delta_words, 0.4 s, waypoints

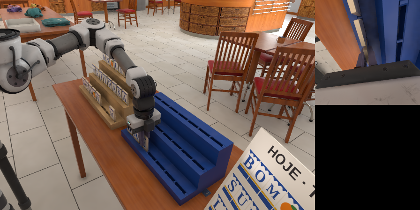R -36 531 605, 0 100 0, 82 0 57, 7. Base. Camera 592, 1 52 85, 100 -2 0

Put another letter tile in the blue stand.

R down 1 tipaway 0 open 19
